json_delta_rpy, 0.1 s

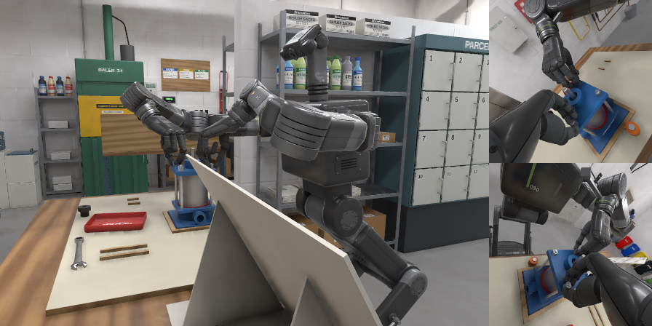R 481 -44 186, -7 8 -99, -69 72 11, 7, tips 16 36 125, 24 58 126, 6 58 125, -10 40 65, -21 39 59. L 392 44 187, 9 -4 -99, -93 35 -10, 9, tips 15 -34 125, 24 -59 126, 6 -55 126, -10 -40 66, -22 -39 59. Base. Camera 647 971 343, -35 -92 -16, -93 36 1

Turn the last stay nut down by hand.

{"right": {"position": {"x": -0.2, "y": 0.6, "z": -0.1}, "rotation": {"roll": 0.5, "pitch": -0.1, "yaw": -10.4}, "grip": 0.00}, "left": {"position": {"x": -0.3, "y": -0.4, "z": 0.3}, "rotation": {"roll": -0.1, "pitch": -0.2, "yaw": -10.0}, "grip": 0.00, "thumb": {"thumb_x": 0.5, "thumb_y": -4.9, "thumb_z": -1.1}, "index": {"index_x": -1.1, "index_y": 1.8, "index_z": -1.1}, "middle": {"middle_x": 0.0, "middle_y": 1.7, "middle_z": -1.6}, "ring": {"ring_x": 0.3, "ring_y": 0.4, "ring_z": -1.1}, "little": {"little_x": 0.8, "little_y": 0.0, "little_z": -1.1}}}
